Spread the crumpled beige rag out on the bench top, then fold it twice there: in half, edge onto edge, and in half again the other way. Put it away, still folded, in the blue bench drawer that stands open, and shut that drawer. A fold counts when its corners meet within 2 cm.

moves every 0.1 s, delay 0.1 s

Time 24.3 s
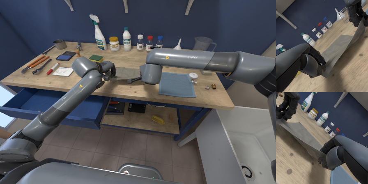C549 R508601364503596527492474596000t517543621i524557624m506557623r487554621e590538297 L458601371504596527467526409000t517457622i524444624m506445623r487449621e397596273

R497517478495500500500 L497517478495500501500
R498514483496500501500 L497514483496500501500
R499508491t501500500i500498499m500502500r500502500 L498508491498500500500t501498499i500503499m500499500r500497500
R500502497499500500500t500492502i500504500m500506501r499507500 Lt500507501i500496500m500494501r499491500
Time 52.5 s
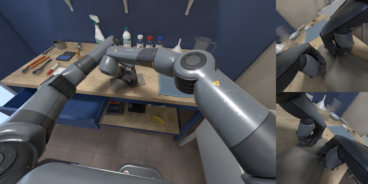C549 R486612369495599513591499542000t517543621i524558623m506560623r487556621e535540304 L482613386501599487400501501000t518455620i524444623m506442623r487444620e425568315

hold
Rr500499500 Lm500500501
hold
Ri500496499
Lt500497499
Rt501505499 L499502501
hold
Ri500495498
Rm500498500r500499500
Lt499509504i500496502m500498502
Lt499505504i500500502m500502502r500504500
Rt501505498
Lt500497501i500504500m500503501r500504500
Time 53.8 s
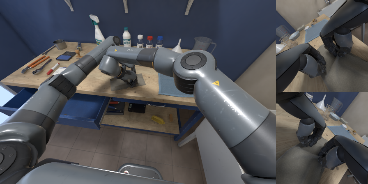C549 R486612369495599513591499542000t518543621i524558624m506559623r487555621e535540305 L482612386501599487400501501002t517460623i525441624m506443623r487445621e425567315

L499504501t500495500i499506500m500504501r500504500
R500501501500500500500 L500501501500500500500t500494500m500504501r500504500
Li499506500m500499501
Lm500501500
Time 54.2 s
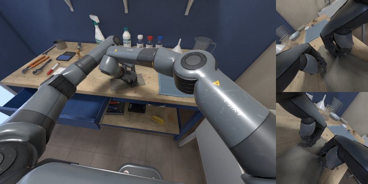C549 R486612369495599513591499542000t518543621i524558624m506559623r487555621e535540305 L483612386501599487400501501000t516458625i524446626m506447625r487451621e425567315

Lt501491497i499507498m500503499
Lt502486495i499509497m500505499
R500500501 L500500501t502483494i499511496m500505498
hold
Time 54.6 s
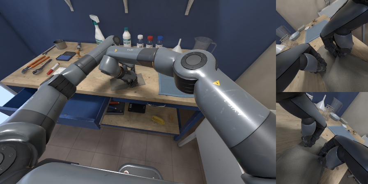C549 R486612369495599513591499542000t518543621i524558624m506559623r487555621e535540304 L483612386501599487400501501000t516456624i524447626m506448625r487452621e425567315

Li499510496
hold
hold
R500501500t500503499i500496499m500499500r500502500 L500501500t502489496i499507497m500502499r500498501
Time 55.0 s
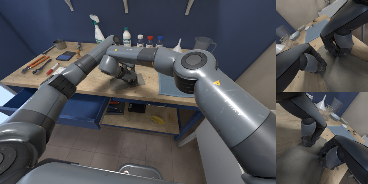C549 R486612369495599513591499542000t518543621i524558624m506559624r487555621e535539304 L483612386501599487400501501000t516455624i524448625m506448625r487452621e425567315

Rt500494501i500503500m500504500r499507501 Lt502502499i501495500m500494500r499491501
Rt499484502i501509501m500509501r499510500 Lt502514500i501487500m500488500r498479502
Rt499482502i501511501m500510501r499510500 Lt501519499i501485499r499484500
Ri501509501m500509501r499509500 Lt500518500m500485500r499491499
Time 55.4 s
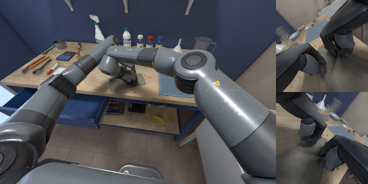C549 R486612369495599513591499542012t517535623i525563624m506563623r486562621e535540304 L483612386501599487400501501004t517461624i525440625m506441624r486439622e425567315

Rm500508501 Lm500487500r499494499
Rt500497500 Lm500489500
Rt500498501m500505502 Lm500493500
Lr500499500
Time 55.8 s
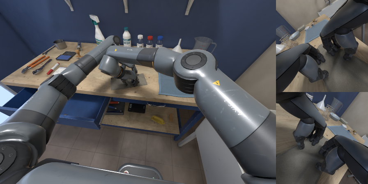C549 R486612369495599513591499542028t517525623i526569625m506570624r485569621e535539304 L483612386501599487400501501030t517475624i525431624m506427624r485431621e425567315

hold
Rt500498500 Lm500502501
Lt500495499i500501500m500499500r500503500e497493502
Lt501490498i500504499m500501500e495488502
R501497500t501499500 L499496500t501486497i499507499m500502500r500502500
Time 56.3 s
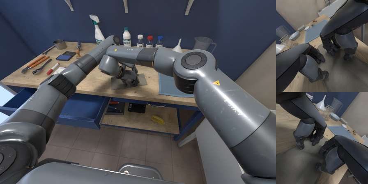C549 R486611369495599513591499542029t517524624i526569625m506570624r485569621e535539304 L483612386501599487400501501030t517475623i525432624m506426624r485431621e425566315

R501488500499500500500 L499487500
R503480500499497500500t500501500m500500501 L497481499500499500500t501493498i500504499r500501500e493491500
R508478501498492500500m500497499 L493479498501498500500t499511502i500495501m500504500r500498500e486490496
R513482501497487500500r500501500 L489482497503497500500t499512503m500504500r500499500
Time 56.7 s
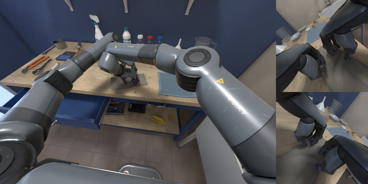C549 R486607369495599512590499544031t517523624i526569625m506573626r485569621e537536304 L482607386501599487400501501012t518462621i525438623m506428624r486433621e423562315

R515490501497484499500 L488489496503497500500
R516496502497483499500 L488496496503497501500t500504501i500499500m500503500r500501500
R516499503497483498500 L488499495502496500500
R515500504498484498500i500501500 L488500491503496500500t500499500m500499500
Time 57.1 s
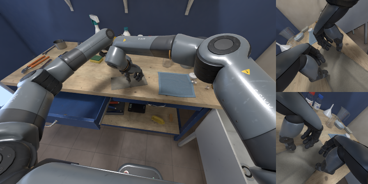C549 R492602370494600507578500563029t517524624i526569625m506570625r485570621e549531306 L477602385501600491400500496024t517473623i525433624m506432624r486432621e415561313

R514501505498484498500 L489501486503495500500t500494499i500502500m500499500
R513503507498484497500 L490503480503494499500t500499500i500499500m500500501
R512506509499485496500 L492506471504492498500t500495499i500501500m500502500
R509508509500487496500 L494507468504491498500t500503500
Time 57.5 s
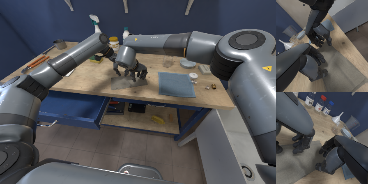C549 R499603372497600503560500580029t517524624i526570625m506570625r485570621e558529305 L472603379501600496401501489021t517470623i525434624m506432624r486433621e404562305

R506506508500490497500 L496506472502493499500
R504504505500494498500 L498504482501496499500t500503501e484495484
R503502503 L500502492
hold
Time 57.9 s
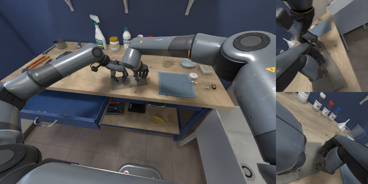C549 R502605375501600502547498588029t517524624i526570625m506570625r485570621e561530305 L471605368503600501402503479022t517472623i525434624m506434624r486433621e392561295

hold
hold
R497498496501504501500t500499500i500501500m500501500r500501500 L501499508500503500500t500502500i500498500m500498500r500498500
R494496493501508501500t500498500i500502500m500502500r500502500 L502497517499506499500t500503500i500497501m500497501
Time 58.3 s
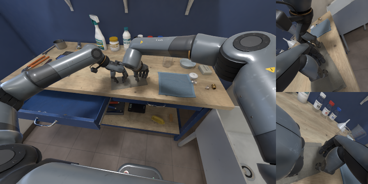C549 R502606376501600502547497588029t517524624i526570625m506570625r485570621e561530305 L471605367504600501402504479022t517472624i525434624m506434624r486433621e392561294

R491496491502512501500t500497500i500503500m500503500r500503500 L503496525499508499500t500505500i501494501m500495501r500495500
R490496489502515500500i500501500m500502500r500502500 L504496529499509499500t500502500i500497500m500498500r500498500
R487497489502516500500t500497500i500502500m500502500r500502500 L506497526499509500500t500505500i500495500m500495500r500495500
R485498490501517500500 L509498521499509500500t500501500i500499500m500499500r500499500
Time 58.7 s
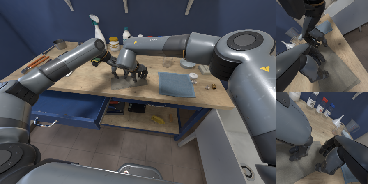C549 R499604372501600505561496579034t517521624i526572625m506572625r485573621e556529305 L472604377505600499401505489030t517476624i526430625m506430625r485429621e401563303

R483501492501517500500 L512500515499508500500t500504500i500497500m500496500r500497500
R481503494501516500500m500501500r500501500 L514503510499507500500
R481505494501515501500 L514505507500506500500
R483505495501514501500 L513504505500505501500
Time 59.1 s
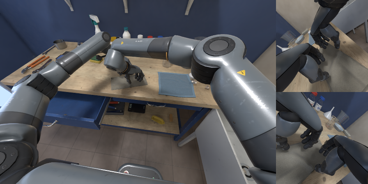C549 R491604369502600506579495561037t517520624i526574625m506573625r485574621e543532305 L477604384505600496400505502036t517479624i526427625m506427625r485427621e413563311

R487504497500511500500 L511503503500504501500
R491503498500508500500 L508502502500503500500
R495501499
hold
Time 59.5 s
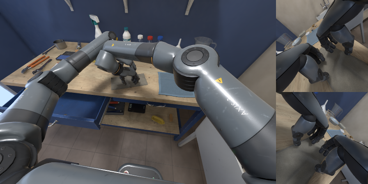C549 R486606367502600507588495547038t517520624i526574625m506574625r485574621e533537303 L481606386505600494401506509038t517480624i526426625m506426625r485426621e419563314

L500500500
hold
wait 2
R501502500 L500502499
R501506501 L501506498
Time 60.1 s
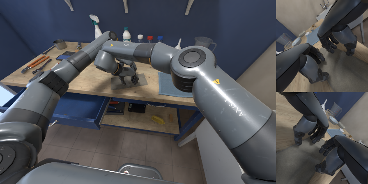C549 R485606367502600507588495546038t517520624i526574625m506574625r485574621e533537303 L481606386505600494401505509038t517480624i526426625m506426625r485426621e420563314

R501508502 L501509498
R501509502 L501509499
R501509501 L501510500
R501509500 L500510500
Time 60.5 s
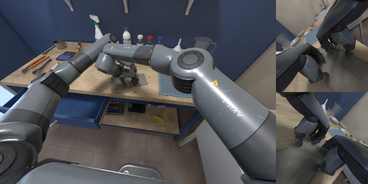C549 R485609367502600508588495547038t517520624i526574625m506574625r485574621e532538303 L482609385505600493401506510038t517480624i526426625m506426625r485426621e420564314

R501508500 L500509500
R501506501 L500507499
R501506501 L501505500
R501505501
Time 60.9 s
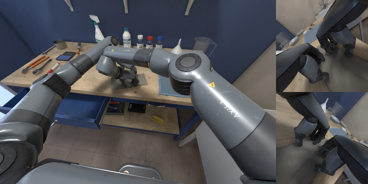C548 R485611368501600508588495547037t517520624i526574625m506574625r485574621e532540304 L482612385505600493401505510038t516480624i526426625m506426625r485426621e421565315

Rt500502500i500498500m500499500r500495500 L500506501t501496500i500501500m500501500r500505500
Rt500506499i500496499m500498499r501493500 L500506501t501491498i500504499m500502499r501506500
Rt500501500i500499500m500499500r500496500 Lt501486498i499507499m500504499
Rt500506499i500497499m500498499r500497500 Lt501486497i499507499m500504499
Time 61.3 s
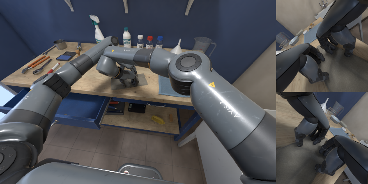C548 R485611368501600508588495547035t517521623i526572625m506573625r485571621e532540304 L482612386504600494401505510035t516479623i526427625m506426625r485430621e421565315

Rt501510498i500495499m500497499 Lt501490498
Rt501512498i499493499r500498500 Li500503500m500503500r500503500
Rt501510498m500497500 L500505501t500501501i500501500
Rr500498500 Lt500504502i500499501r500503500
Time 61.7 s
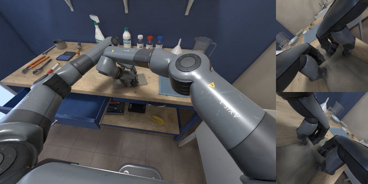C549 R485612368501600508588495547023t517529622i525567624m506570623r486568621e532540304 L482613385505600493401505510016t518465621i525434624m506431623r486433621e421566314

Rt500501500m500498500r500497500 Lr500502500
R501504501t499497501m500498500r500497500 L499506501t499505502r500502500
R501504501t499496502i500501501m500499501 Lr500502500
Rt499495502i500502501r500498500 Lr500502500
R501505502 L499506501m500501501
Rm500499500r500498500 Lt499506502
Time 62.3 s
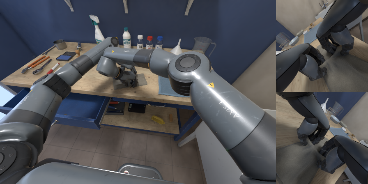C548 R485612368502600509588494547017t518533622i525566624m506568624r486563621e532540304 L482613386505600494401506510016t518466622i525434624m506432624r486437621e421566315

Rr500499500
Rt499495501r500502500 Lt499507501i500499500r500498500
R500505501m500501500r500501500 Lt499504501i500501500r500499500
Rt500500501i500498499m500500501r500499500 L498507501t500499500i500503499m500501500r500501500
Rt500505500i500495499m500498500 Lt500494499i500506499m500502500
Rt500507499i499494499 Lt500492498i499507498m500503499
Rt500507498i500494499m500497499r500499500 L499506501r500501500
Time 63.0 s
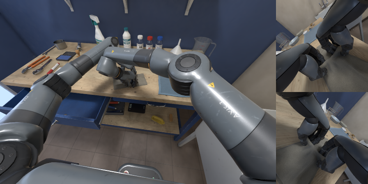C548 R485612368501600509588494547016t518534622i525564624m506567624r486562621e532540304 L482613386505600494401506510014t517465622i525436624m506434624r486438621e421566315

Rt500506498i500495499m500497499r500498500 Lt501495498m500503499r500502500
Rm500497500 Lt500497499m500502500
L499505501
R500505500r500499500 L498506501
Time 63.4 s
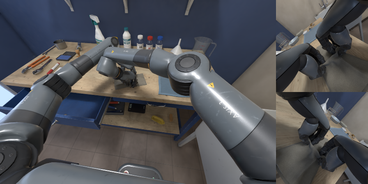C548 R485612368502600509588494548004t518541620i525559623m506564623r486560621e532540304 L482613385505600493401506510004t518459620i525440623m506437622r486440621e421566314

Rt500502500i500498499m500498500r500499500 Li500502500
hold
R500505501i500498500r500499500 Lm500501501
Ri500497500 Lt500498500
Rt500502500m500498501r500499500
Rr500499500 Lt500497500i500502500r500501500
Rt500503499i500496499m500498500r500498500 Lm500502500
Rm500497500 Li500503499r500502500
L499507502t500497499
Li500503499m500502500e493495499
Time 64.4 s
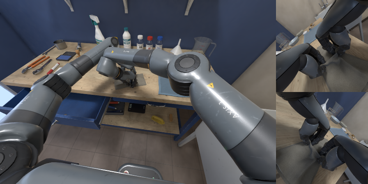C548 R485612368502600509588494548001t518542621i525558624m506561623r487557621e532540304 L482613385506600494401506510002t518458621i525441623m506438623r486441621e421566315

Le491490499
R500501500 L498502502
R500490500496503501500 L498491502501498502500e493489499
R501477501496503502500t501504499i500496499 L498478501501497503500t501497499m500502500
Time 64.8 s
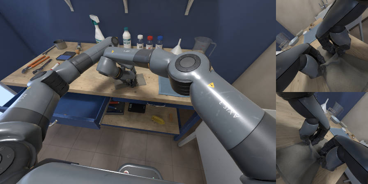C548 R485612368502600509588494548001t517542621i525558624m506560623r487557621e532540304 L482612385505600493401506510002t517458621i525441623m506438623r486442621e420563315

R503466500497500503500r500499500 L499466499501494504500i500503499r500501500
R505464498497496504500 L499462497501490505500t501496499
R506465499497491506500i500495499m500499500 L498464496500486505500i500504499m500501500e482477495
R507470500497487507500t500505499r500499500 L496469496499483506500e480472493
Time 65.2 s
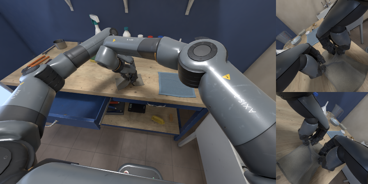C549 R486598368496600508585499553000t518542621i524558624m506559623r487556621e541529304 L481599384500600490400500502000t518458621i525442623m506440623r487443621e417553315

R506474500497485507500m500498500 L495473495499482505500
R505476499496485507500i500495498r500499500 L495477494498482504500m500502500r500501500
R504478497496484507500t501506498i500494498m500498499r500499500 L494480491498482504500
R502482494496484507500m500498499r500498500 L493483488498482504500t501495499i500504499
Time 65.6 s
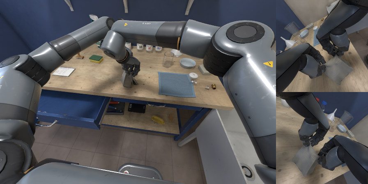C549 R488588367486599504572507569000t517542621i524557624m506558624r487555621e552524304 L480588382495599485402492480000t517458621i525442623m506440623r487443621e412547313

R500488490496484506500 L492488484498482503500
R498493487496484506500r500499500 L491493479498483503500
R496497484495484505500 L489498475498483503500t501495498i500505499m500502499r500501500
R494499482495483504500 L489501472498482502500i500506499
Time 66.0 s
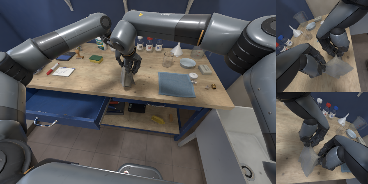C549 R487582363478597496551515585000t518542621i524557624m506558623r487553621e564522303 L476583375493597479411484456000t517457621i525442624m506441624r487444621e403542307

R494500481494483504500 L489502471497482502500t501494498e475487475
R494500481494484503500 L489502471497482503500r500501500e478488476
R494501481494484503500 L489501471497482503500m500502500e480490476
R493501482494483503500 L489502471497482503500r500501500e482490476
